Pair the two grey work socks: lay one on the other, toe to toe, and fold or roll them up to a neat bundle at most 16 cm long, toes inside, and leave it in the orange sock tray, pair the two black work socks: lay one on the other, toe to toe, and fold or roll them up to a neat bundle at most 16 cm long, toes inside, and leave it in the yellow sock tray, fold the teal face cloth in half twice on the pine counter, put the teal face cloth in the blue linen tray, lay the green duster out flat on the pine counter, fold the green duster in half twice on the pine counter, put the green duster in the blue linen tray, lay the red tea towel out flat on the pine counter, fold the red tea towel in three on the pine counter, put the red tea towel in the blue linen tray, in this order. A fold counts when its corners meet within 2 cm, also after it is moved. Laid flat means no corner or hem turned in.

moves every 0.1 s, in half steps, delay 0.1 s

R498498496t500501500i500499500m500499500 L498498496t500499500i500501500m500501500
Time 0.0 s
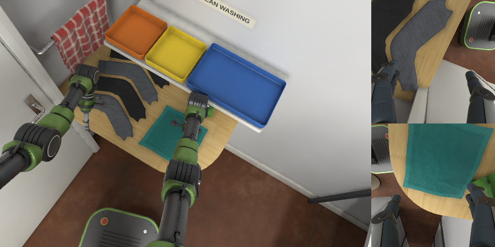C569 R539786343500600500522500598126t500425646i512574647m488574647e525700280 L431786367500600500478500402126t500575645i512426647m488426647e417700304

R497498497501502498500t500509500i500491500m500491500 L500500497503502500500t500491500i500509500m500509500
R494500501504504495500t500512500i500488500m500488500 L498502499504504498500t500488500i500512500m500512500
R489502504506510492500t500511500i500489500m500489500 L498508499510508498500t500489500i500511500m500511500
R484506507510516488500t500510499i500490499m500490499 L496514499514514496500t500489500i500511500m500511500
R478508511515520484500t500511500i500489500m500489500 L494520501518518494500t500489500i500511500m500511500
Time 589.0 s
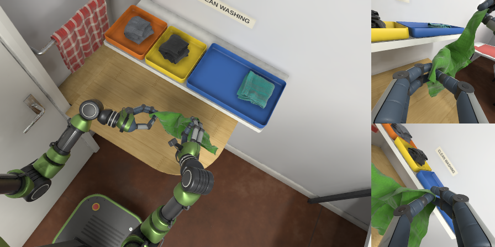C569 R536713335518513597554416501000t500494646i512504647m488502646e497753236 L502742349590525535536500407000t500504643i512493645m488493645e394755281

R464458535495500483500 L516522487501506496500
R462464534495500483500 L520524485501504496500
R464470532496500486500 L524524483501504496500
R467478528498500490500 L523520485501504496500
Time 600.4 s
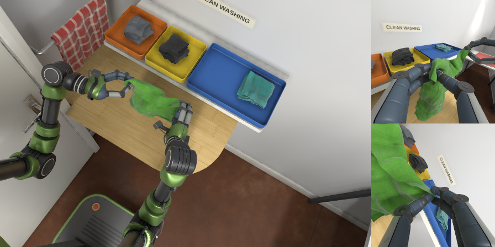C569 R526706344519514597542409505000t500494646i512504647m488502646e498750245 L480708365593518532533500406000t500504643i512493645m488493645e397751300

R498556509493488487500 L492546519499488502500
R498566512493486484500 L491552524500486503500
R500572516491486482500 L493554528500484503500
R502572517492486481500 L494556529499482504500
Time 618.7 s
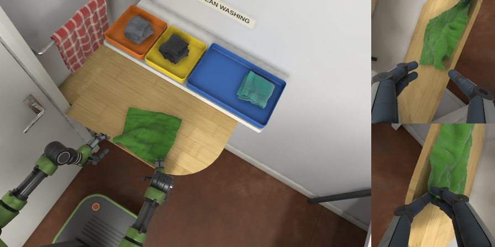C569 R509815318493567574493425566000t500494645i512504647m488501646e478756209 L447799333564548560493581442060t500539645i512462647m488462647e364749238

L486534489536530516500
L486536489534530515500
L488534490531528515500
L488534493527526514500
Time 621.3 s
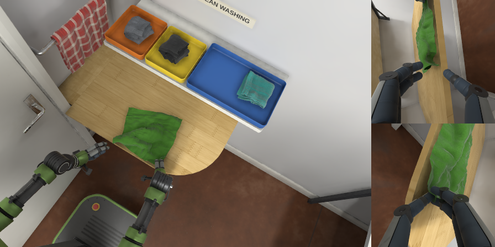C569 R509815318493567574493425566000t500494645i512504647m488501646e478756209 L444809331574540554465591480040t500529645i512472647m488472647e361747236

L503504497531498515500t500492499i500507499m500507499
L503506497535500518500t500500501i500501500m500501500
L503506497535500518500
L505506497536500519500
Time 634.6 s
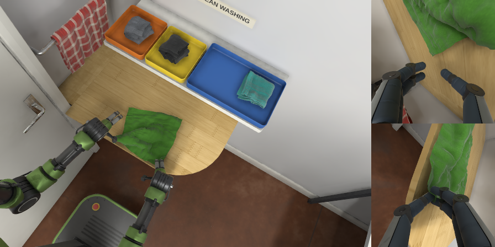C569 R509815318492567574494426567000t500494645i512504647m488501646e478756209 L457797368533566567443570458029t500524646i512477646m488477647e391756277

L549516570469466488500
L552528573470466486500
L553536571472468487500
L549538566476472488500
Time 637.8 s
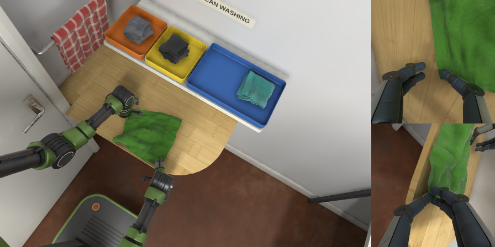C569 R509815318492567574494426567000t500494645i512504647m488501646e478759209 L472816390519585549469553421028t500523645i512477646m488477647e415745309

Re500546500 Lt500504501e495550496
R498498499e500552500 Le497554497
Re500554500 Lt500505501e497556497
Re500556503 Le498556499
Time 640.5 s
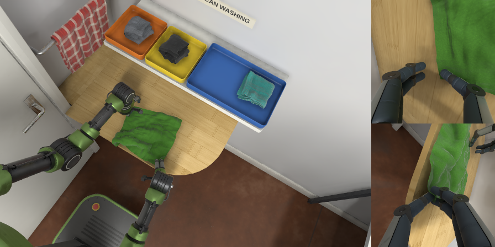C569 R509815318492567574494426567000t500494645i512504647m488501646e479779210 L474816394524585547462553424029t500523645i512477646m488477647e416763312

L507508523503512500500t500507502
L508508525503510500500t500507502
L507508526501512498500
L509508528501510498500
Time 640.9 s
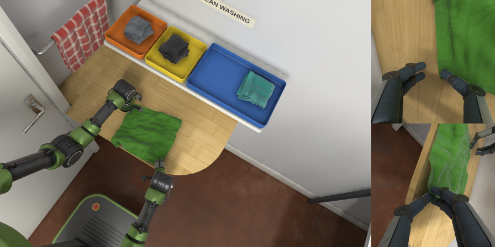C569 R509815318492567574494426567000t500494645i512504647m488501646e479779210 L476816398527584546458554427029t500524645i512477646m488477647e417761314

L509508530501512498500t500508503
L509508533503512500500
L511508534502512501500
L512508536502510501500
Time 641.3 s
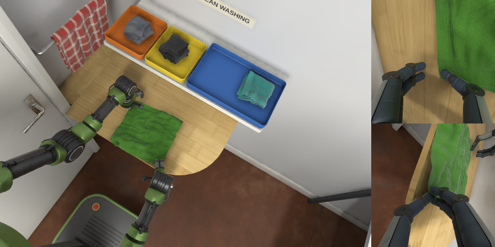C569 R509815318492567574494426567000t500494645i512504647m488501646e479779210 L478815403530584545453554430030t500524646i512477646m488477647e420756320

L512510536500510500500
L512510536501510498500
L509510533501510498500
L509510528
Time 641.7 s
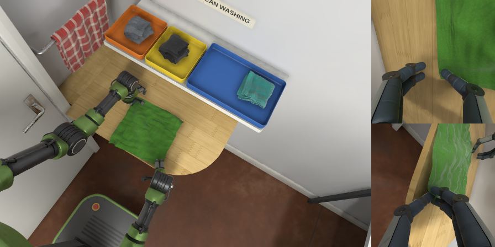C569 R509815318492567574494426567000t500494645i512504647m488501646e479779210 L480815408533584543450554433030t500524646i512477646m488477647e422751325

L505510522503506500500
hold
hold
hold
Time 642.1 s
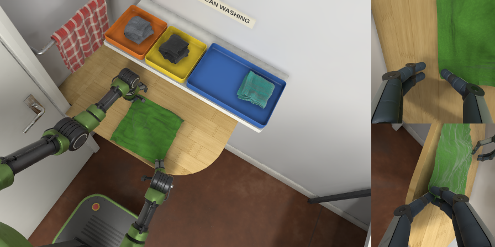C569 R509815318492567574494426567000t500494645i512504647m488501646e479779210 L481815411534584542448554434030t500524646i512477646m488477647e423748328

L497510500500500500500t500508501
hold
hold
L496498499504500498500
L494484495507500495500t500513502i500495500m500495500
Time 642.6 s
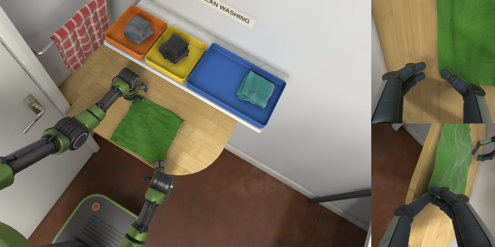C569 R509815318492567574494426567000t500494645i512504647m488501646e479779210 L481815411534584542448554434030t500524645i512477646m488477647e424747328

L490468490511500493500t500520501i500490500m500490500
L486454479512500492500t500519500
L479448465513500490500t500514499
L472446449513498490500t500499499
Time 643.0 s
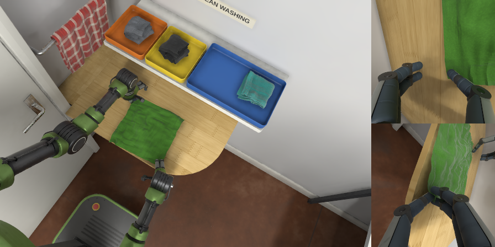C569 R509816318492567574494426567000t500494645i512504647m488501646e479779210 L480812410536581545450558436054t500540646i512470647m488470647e421753324

L464450430513498490500t500492500
L459456418513498490500t500490500
L455462407513498490500
L451468401513496490500
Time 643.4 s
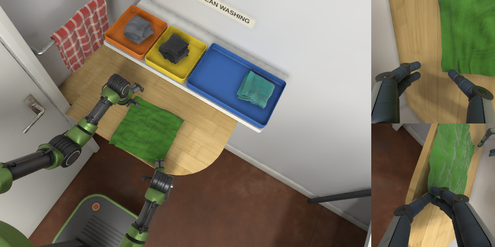C569 R509815318492567574494426567000t500494645i512504647m488501646e479779210 L475803400540575552454566441052t500536646i512467647m488467647e411766309

L450476397512496489500
L450482397510496490500t500503500i500495500m500495500
L451490401509498492500t500506500i500493500m500493500
L455494404511498493500
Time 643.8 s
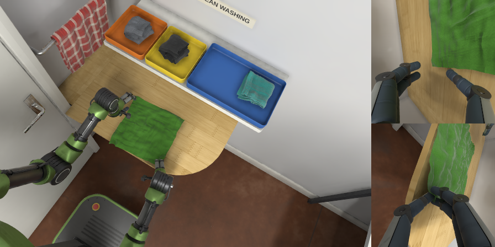C569 R509815318492567574494426567000t500494645i512504647m488501646e479779210 L467799384543570558459572444054t500536646i512465647m488465647e401775293

L455498407509498495500i500496500m500496500
L458500406508498494500
L458500406507498495500
L458502406507498495500
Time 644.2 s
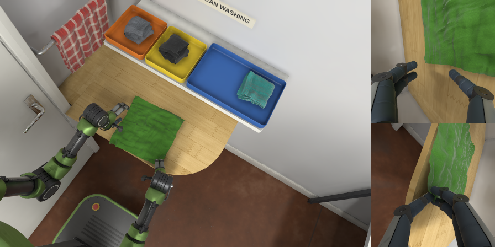C569 R509815318492567574494426567000t500494645i512504647m488501646e479779210 L460799370545565561462576447063t500540646i512461647m488461647e392778278

L458502406507498495500
L458504406507498495500
L459504410507498495500
L465504420507498495500
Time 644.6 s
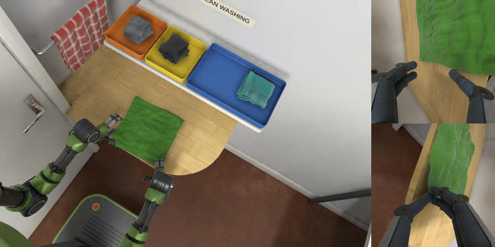C569 R509815318492567574494426567000t500494645i512504647m488501646e479779210 L455799357545562564464578449063t500540646i512460647m488460647e384779268

L471504435505498497500
L478504451
L486502470
L493500484501500498500
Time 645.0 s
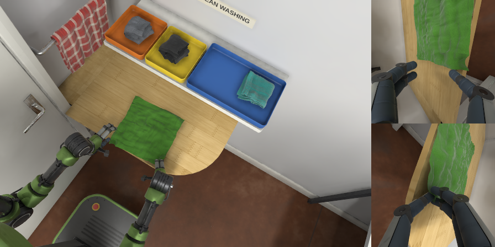C569 R509815318492567574494426567000t500494645i512504647m488501646e479779210 L450800346546559566466580451063t500541646i512460647m488460647e374778258

hold
hold
hold
R500504487506500499500
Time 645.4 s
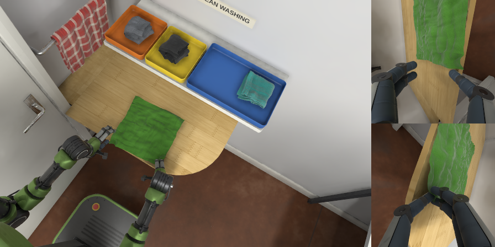C569 R509815318492567574494426567000t500494645i512504647m488501646e479779210 L449800344546559566467581452063t500541646i512460647m488460647e372777256

R501508480510500500500
R500510477513500500500
R501506483511500499500i500485493
R500502490508500499500t500511494i500490495m500494496
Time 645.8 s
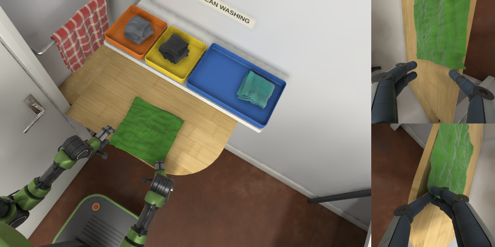C569 R509816316492564576494423564000t500494645i512504647m488501646e477779207 L449800344546559566467581452063t500541646i512460647m488460647e372777256

R501496498t500504498i500497498m500501499
R499494502t500492500i500509499m500512500
R499492504t500496500i500504499m500507501
Rt500488500i500512499m500514501
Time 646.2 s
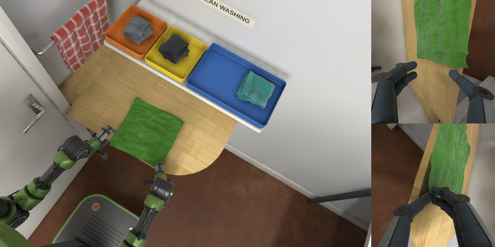C569 R510816315492561579493421561000t500493645i512506647m488505646e476778205 L449800344546559566467581452063t500541646i512460647m488460647e372777256

R497494503t500495500i500505500m500505500
R497494503t500492500i500509500m500508500
R497492503t500496500i500505500m500504500
R500492503t500494500i500506500m500506500
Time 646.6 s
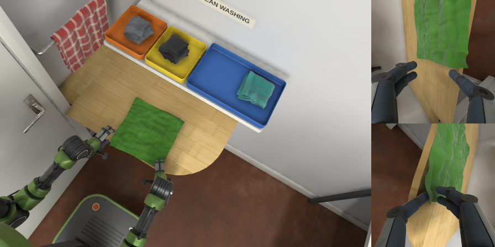C569 R509816316492561579493421561014t500484645i512515646m488515646e476778205 L449800344546559566467581452063t500541646i512460647m488460647e372777256

R500492503
R499492504t500495500i500505500m500505500
R499492504t500496500i500505500m500505500
R499492502t500495500i500505500m500505500
